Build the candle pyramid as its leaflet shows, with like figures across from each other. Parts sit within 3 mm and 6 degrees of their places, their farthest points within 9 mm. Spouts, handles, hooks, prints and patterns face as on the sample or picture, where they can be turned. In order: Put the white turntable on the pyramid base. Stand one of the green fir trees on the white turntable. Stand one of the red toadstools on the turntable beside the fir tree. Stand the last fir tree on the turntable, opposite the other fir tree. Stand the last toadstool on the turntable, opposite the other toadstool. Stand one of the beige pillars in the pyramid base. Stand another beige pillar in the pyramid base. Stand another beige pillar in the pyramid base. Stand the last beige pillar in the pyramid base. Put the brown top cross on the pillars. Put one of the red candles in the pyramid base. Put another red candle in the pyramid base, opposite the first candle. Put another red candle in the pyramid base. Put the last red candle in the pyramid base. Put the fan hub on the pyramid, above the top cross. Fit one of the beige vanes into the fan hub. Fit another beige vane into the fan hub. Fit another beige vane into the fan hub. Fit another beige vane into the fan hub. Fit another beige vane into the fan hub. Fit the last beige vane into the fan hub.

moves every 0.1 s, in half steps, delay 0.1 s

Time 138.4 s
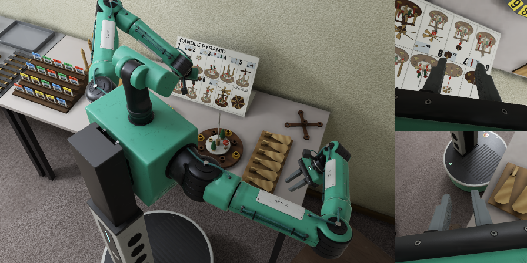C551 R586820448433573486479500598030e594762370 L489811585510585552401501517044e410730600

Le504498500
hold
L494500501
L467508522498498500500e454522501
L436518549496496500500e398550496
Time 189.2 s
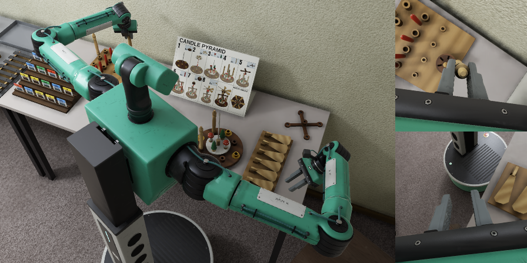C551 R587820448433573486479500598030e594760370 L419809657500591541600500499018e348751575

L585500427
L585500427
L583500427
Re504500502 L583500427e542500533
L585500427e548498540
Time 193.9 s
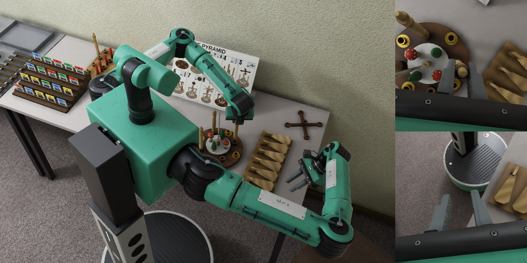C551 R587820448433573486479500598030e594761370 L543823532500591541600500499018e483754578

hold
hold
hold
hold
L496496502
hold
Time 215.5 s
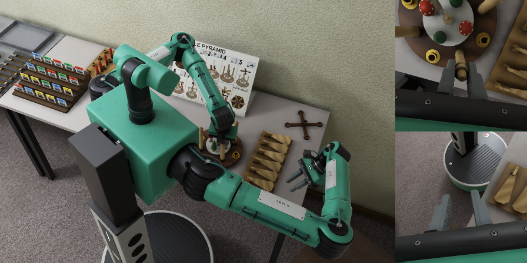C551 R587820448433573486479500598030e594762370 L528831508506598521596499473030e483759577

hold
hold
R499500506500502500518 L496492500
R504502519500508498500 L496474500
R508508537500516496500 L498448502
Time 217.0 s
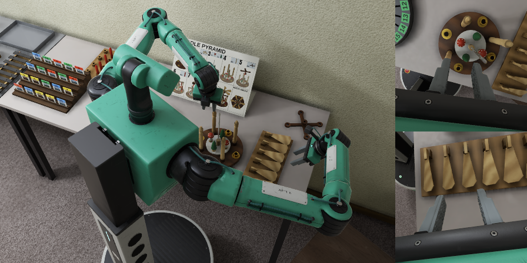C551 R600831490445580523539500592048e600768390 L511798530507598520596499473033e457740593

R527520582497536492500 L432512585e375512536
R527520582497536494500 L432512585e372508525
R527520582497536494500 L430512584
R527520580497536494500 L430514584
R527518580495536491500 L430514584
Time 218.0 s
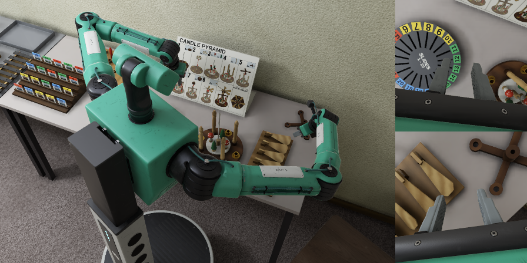C551 R616843534476587543588500548048e602772422 L474806576506598520596499473033e386748598

R529518578494538495500 L423512576502500500500
R527518576493538495500 L421512573
R528520574492536497500 L420512569
R528518572494534497500 L422512563
R525518561494530497500 L436518551
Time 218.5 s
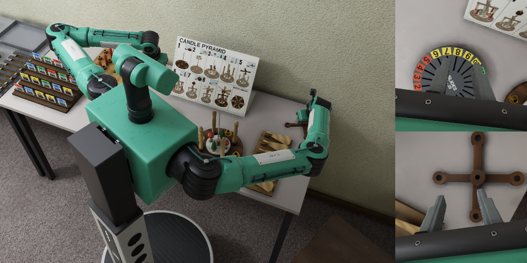C551 R625849557494591542599501513048e594774451 L451810598507598521596499473033e354752581

R517518542496522498500 L454524535
R510524521498512498500 L476532517
R505524507500506498500 L491530505
R502514500 L498516498
hold
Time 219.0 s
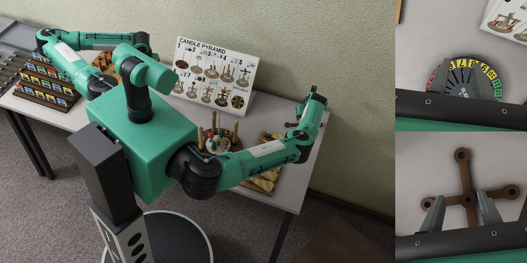C551 R628854564499591541600500501048e588777461 L444818603506598521596499473033e350752576

hold
hold
hold
hold
L502496496
L503496494
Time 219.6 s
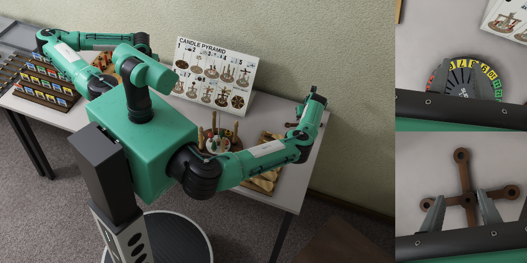C551 R627854564500591541600500502048e588777461 L444817603506598521596500473033e350752577

hold
hold
R500500496
R505506493
R511514491
R509522491
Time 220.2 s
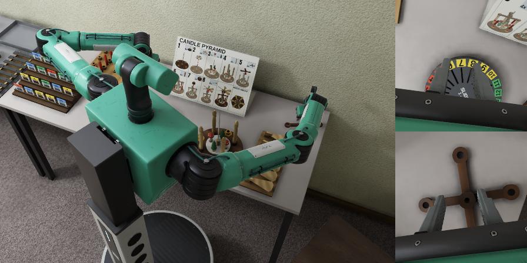C551 R628855563500591541600500502048e588778461 L445817603506598521596500473033e350752577

R505528494500502500500
R500524496
R498514496
R498504496
hold
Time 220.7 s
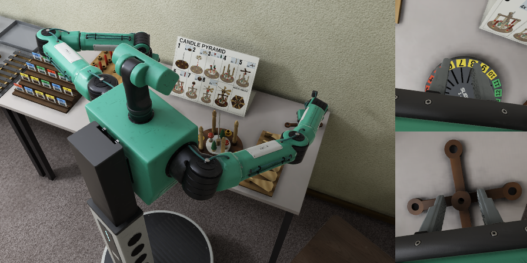C551 R630861563500591541600500501048e585782464 L445817603506598521596500473033e350752577

hold
R498498498500500500460
R498498498500500500460
R498498496500500500460 L500498498
R499498494500500500490
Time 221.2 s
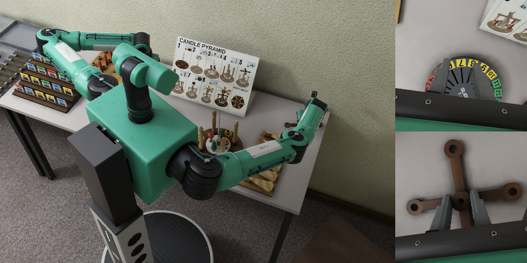C551 R630861563500591541600500501027e585782464 L445817603506598521596500473033e350752577

R500496496500500500490
R500490496500500500490
R496480496
R491460491
R480442484500498500500
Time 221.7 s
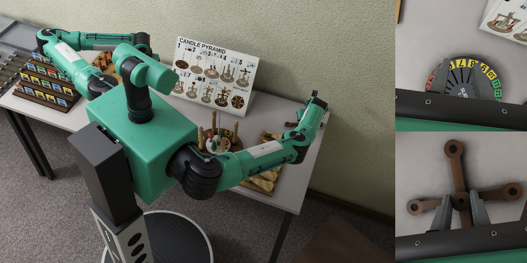C551 R629859563500591540600500501027e586781463 L445817603506598521596500473033e350752577

R460436467500496500500
R437442452500496502500
R424446443500496502500
R420446442500494502500e533452425
R422444443500494502500e526454435
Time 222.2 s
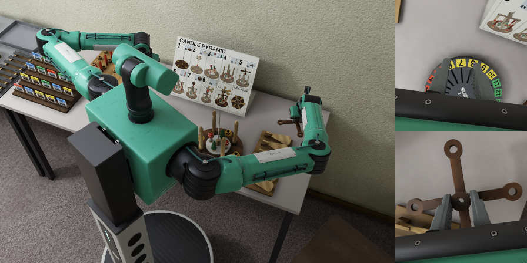C551 R615844552499591541600499504027e597769444 L445817603506598521596500473033e350752577

R422444443500494502500e521456442
R422444443500494502500
R422444445500494502500
R422442445500494502500
R420444446500494500500
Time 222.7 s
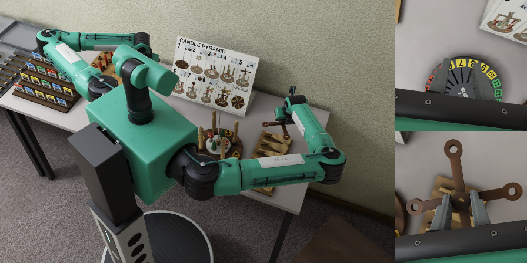C551 R594829538497591541600500509027e603757427 L445817603506598521596500473033e350753577

R419444448498494500500
R417442452498494502500
R416442456500496502500e500468480
R414442460500494500500
R413442466500494500500
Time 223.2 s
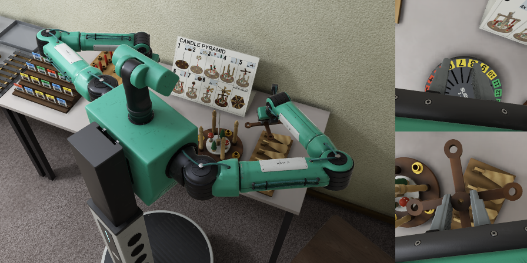C551 R572814525495591541599500513027e604749417 L445817603506598521596500473033e350753577

R410442474500494502500
R407442485500494502500
R406442495500494500500e493464547
R407444501500494500500e489460557
R411448506e487460561
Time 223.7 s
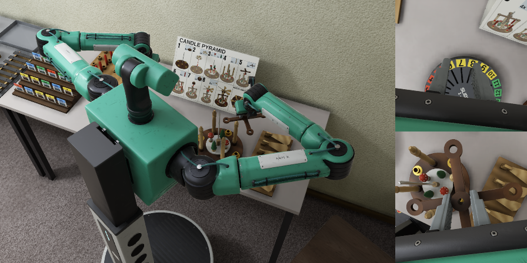C551 R547799521493591540598499519027e603741421 L445817603506598521596500473033e350753577

R425460505500496500500
R443474504
R470498501500498502500
R488516497
R496516496
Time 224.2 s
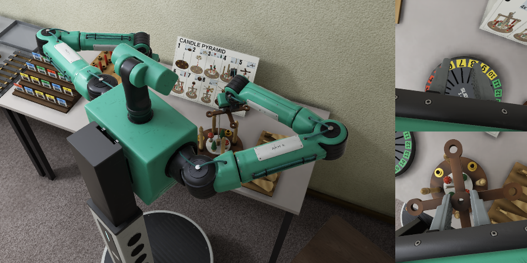C551 R532794523491591540598500521027e600735434 L445817603506598521596500473033e350752577

hold
hold
hold
R487502507
R476506513
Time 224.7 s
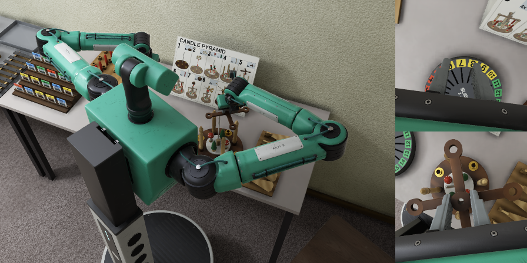C551 R531795523491591540598500521027e600735436 L445817603506598521596500473033e350752577

R468510518
R466512518
R477516511
R492518501
R500518496e500508504
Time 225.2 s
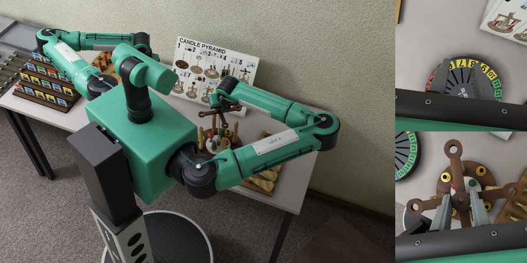C551 R524799528491591540598500521027e598737445 L445818603506598521596500473033e350752577

R502514496e500504502
R500506498
hold
R500500498
hold
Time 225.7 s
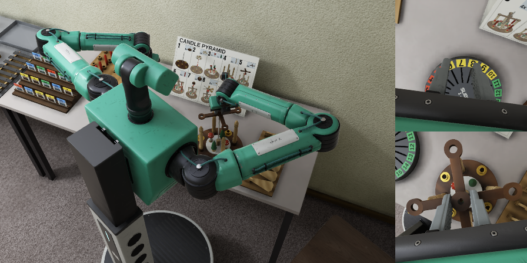C551 R524801528491591540598500521027e598738445 L445817603506598521596500473033e350752577

R500502496
R500518496
R500536498
R500552498
R500558498502500500500
R500548498
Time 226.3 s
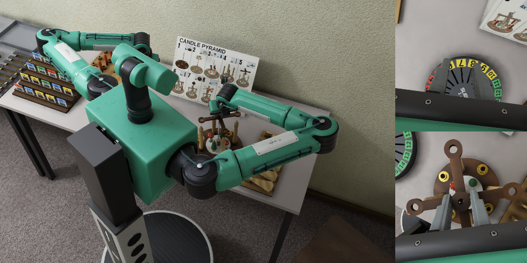C551 R524810528491591540598500521027e598745446 L445817603506598521596499473033e350752577

R500530498e500518504
R500520496e500508502
R500518496e500508502
R500520498
R500526498
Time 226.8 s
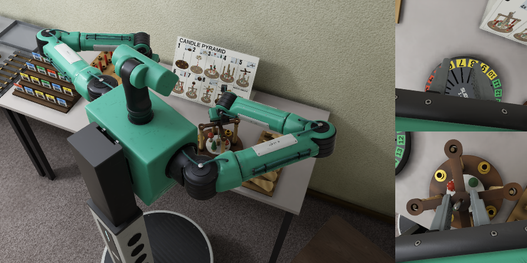C551 R524818528491591541598500521027e598749447 L445817603506598521596499473033e350753577

R500528496
R500532496
R500540498
R500540498
R502522496
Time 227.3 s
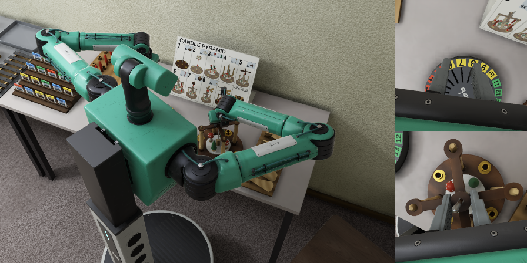C551 R524821528491591542598499521027e598751447 L444817603506598521596499473033e350753577

R502506496
R502502498
hold
hold
hold
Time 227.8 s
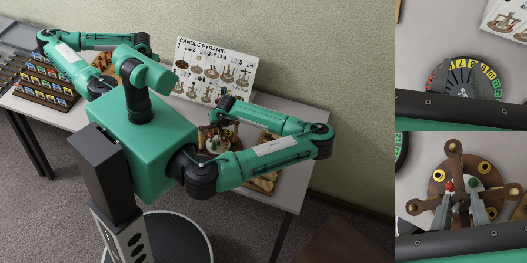C551 R524821528491591541598500521027e598751447 L445817603506598521596500473033e350753577

R500500498500500500500
R500500498500500500513
hold
hold
hold
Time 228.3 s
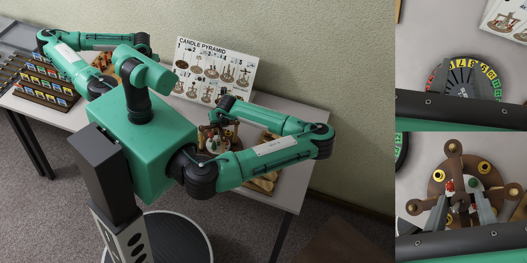C551 R525821528491591541598500521040e598751447 L445817603506598521596500473033e350753577

R500498498 L498500500500500500497
R500482498e500484500 L488502513500502500500
R500466496e498472500 L474506529502504500500
R501464488 L456510549504504498500
R507474477 L444514568504506498500
R521484454 L436516579504508498500
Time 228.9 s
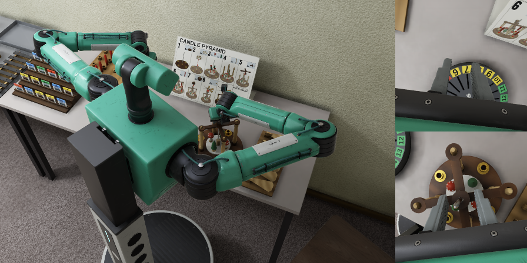C551 R525815527491591541598500521040e599746444 L438820612507597522596499471030e345752572

R538490432 L436518583506508499500
R548492415e524492394 L434516581506506499500e484504482
R555492410e520490378 L434516581506506499500e490506485
R564492417e511494370 L434516583506508499500e495504493
R575494426e501498367 L434518583506508499500
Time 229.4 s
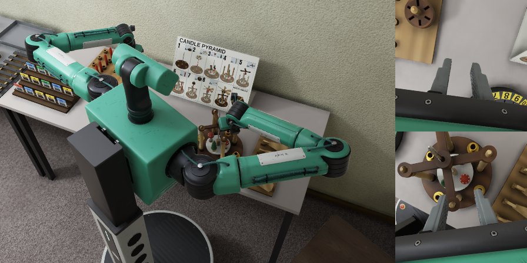C551 R537812507491591541598500522040e604745415 L421825634511596525593499464030e340753567

R584494435e493496366 L434518581506508499500
R589494440 L436516581506506499500
R593494444 L436516583506506499500
R595494449 L436516583506508499500
R596492453 L436518581504508498500
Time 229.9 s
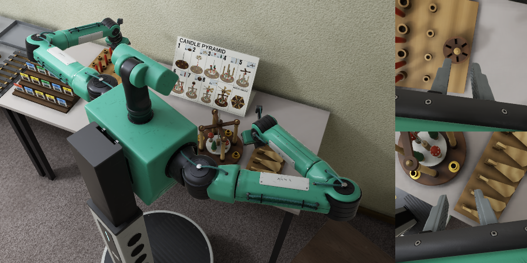C551 R560811491491591541598500522040e599746381 L403830657514595529590500457030e343753570

R596492457 L434518581504508498500
R598494457 L436518583506508499500
R598494457e474504445 L436516581506506499500
R598494457e477500455 L446514570506506499500
R597494459e482504466 L455516557504504498500
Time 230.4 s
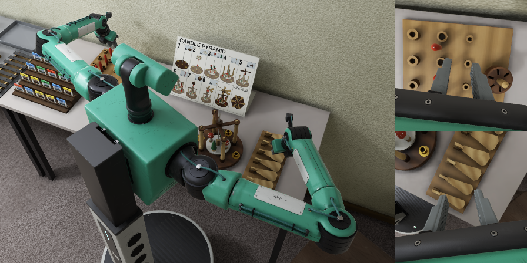C551 R583809480491591541598500522040e592748366 L387835678518593531587500451030e350753577

R593494458e485504474 L472522535
R587496462 L488524515502502500500
R564502471 L498516502
R539512480
R517524490
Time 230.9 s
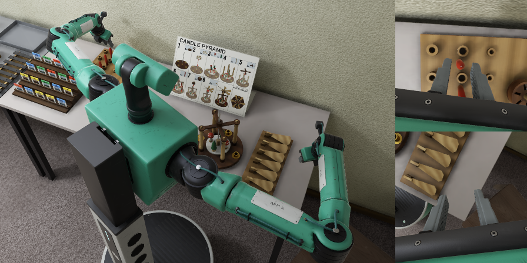C551 R607809470491591541598500522040e588749359 L380841687519593532586500449030e358756583

R504532496
R498522498
R498508498
hold
hold
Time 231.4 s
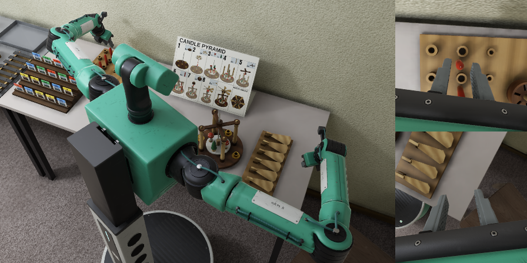C551 R609814470491591541598500522040e589750359 L380841687519593532586500449030e358756583

L500512498
L500528496
L500540496
L498544498
L500534498
